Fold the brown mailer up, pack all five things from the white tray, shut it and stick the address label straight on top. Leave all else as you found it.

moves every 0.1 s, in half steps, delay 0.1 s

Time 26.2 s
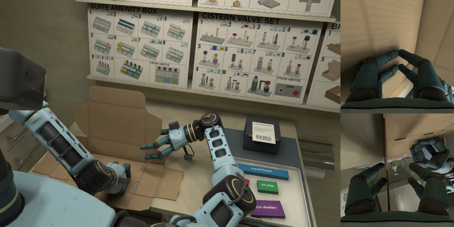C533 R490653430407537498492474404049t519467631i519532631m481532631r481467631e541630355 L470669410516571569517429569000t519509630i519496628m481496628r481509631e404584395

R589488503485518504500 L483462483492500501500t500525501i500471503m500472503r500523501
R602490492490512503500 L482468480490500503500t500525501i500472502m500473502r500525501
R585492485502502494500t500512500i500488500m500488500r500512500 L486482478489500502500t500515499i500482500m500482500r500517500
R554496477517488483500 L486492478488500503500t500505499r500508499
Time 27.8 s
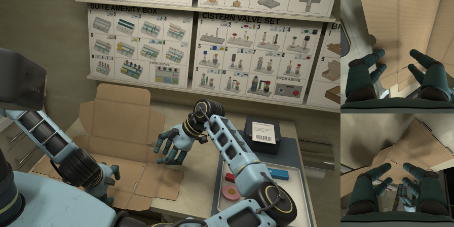C533 R501654419445583508531529409023t519480631i519519631m481519631r481481631e557622344 L462664394512585551520448583050t519533631i519467631m481467631r481533631e395578394

R390536526545464459500 L486500475489500502500
R388540528545464459500 L486500472490500503500
R408532522537472465500 L489498477490500503500
R442518512524484480500
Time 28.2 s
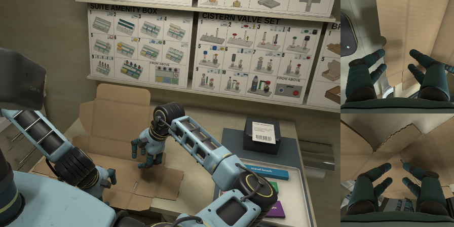C533 R483661424464591521558539429023t519480631i519519631m481519631r481481631e549623352 L460664390511589545520454586049t519533631i519467631m481467631r481533631e393579394

hold
hold
hold
hold
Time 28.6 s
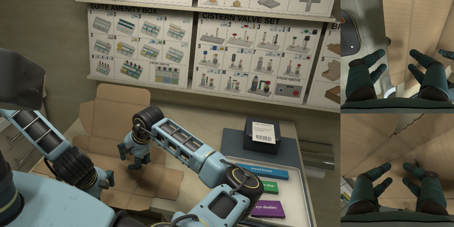C533 R476663426470591528566541437023t519480631i519519631m481519631r481481631e545623355 L459664389510590542521456588049t519533631i519467631m481467631r481533631e392579394

hold
R500500497
hold
R501502498
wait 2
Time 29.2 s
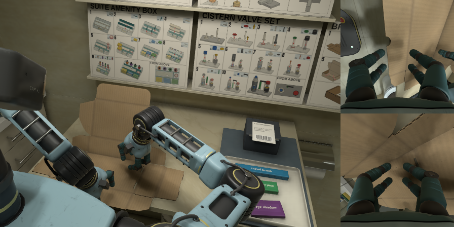C533 R476664426470591528566541437023t519480631i519519631m481519631r481481631e545623355 L459664389510590542521456588049t519533631i519467631m481467631r481533631e392579394

hold
R498510499 L497520498e512506501
R496520499500498500500 L497540500
R496530499 L500548507
